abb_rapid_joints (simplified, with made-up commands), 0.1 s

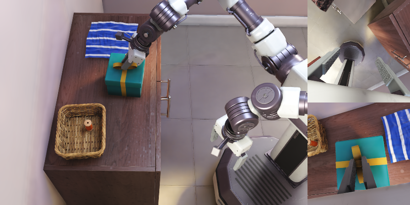R joints -20 122 14 97 -58 5 -33, 521 -560 911, 43 -25 -87, -51 -86 -1, 17. L joints 154 -7 -134 95 -27 58 -159, 444 -43 985, 0 0 -100, 0 -100 0, 104. Torso joints 528. Camera 883 216 1975, -30 -45 -84, -84 54 1
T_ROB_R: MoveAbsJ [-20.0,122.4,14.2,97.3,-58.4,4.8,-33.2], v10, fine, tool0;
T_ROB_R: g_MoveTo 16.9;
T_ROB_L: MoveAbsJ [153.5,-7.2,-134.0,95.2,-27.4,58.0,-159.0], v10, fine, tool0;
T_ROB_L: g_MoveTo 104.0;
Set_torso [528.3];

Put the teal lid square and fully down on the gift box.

T_ROB_R: MoveAbsJ [-20.3,122.0,14.0,97.5,-58.0,4.2,-33.2], v30, fine, tool0;
T_ROB_R: g_MoveTo 10.5;
